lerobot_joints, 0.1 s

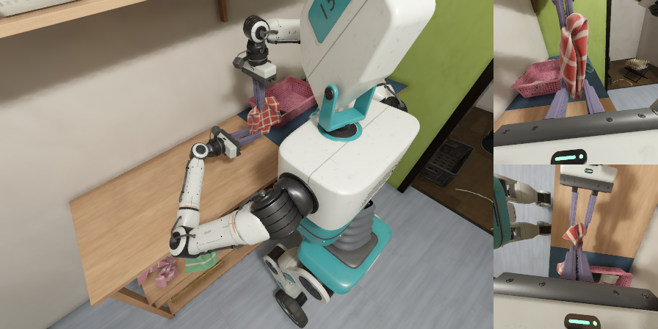R joints 120 20 -88 88 -62 102 -15, 416 -57 290, 0 0 -100, 100 -6 0, 3. L joints 42 39 -45 105 119 -54 -60, 422 -27 172, -7 -98 -21, -100 7 0, 32. Torso joints 302. Base. Camera -118 419 773, 54 -38 -75, -66 -75 -9
{"right_j1.pos": 120.2, "right_j2.pos": 19.8, "right_j3.pos": -88.5, "right_j4.pos": 88.2, "right_j5.pos": -61.7, "right_j6.pos": 102.1, "right_j7.pos": -14.6, "right_grip.pos": 2, "left_j1.pos": 42.2, "left_j2.pos": 39.0, "left_j3.pos": -45.5, "left_j4.pos": 105.2, "left_j5.pos": 118.8, "left_j6.pos": -54.4, "left_j7.pos": -59.8, "left_grip.pos": 25, "t1.pos": 301.9, "forward.pos": 0.0, "left.pos": 0.0, "turn_left.pos": 0.0}

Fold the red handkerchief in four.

{"right_j1.pos": 120.2, "right_j2.pos": 19.8, "right_j3.pos": -88.4, "right_j4.pos": 88.2, "right_j5.pos": -61.7, "right_j6.pos": 102.1, "right_j7.pos": -14.6, "right_grip.pos": 0, "left_j1.pos": 42.2, "left_j2.pos": 39.1, "left_j3.pos": -45.5, "left_j4.pos": 105.3, "left_j5.pos": 118.9, "left_j6.pos": -54.4, "left_j7.pos": -59.8, "left_grip.pos": 17, "t1.pos": 301.9, "forward.pos": 0.0, "left.pos": 0.0, "turn_left.pos": 0.0}
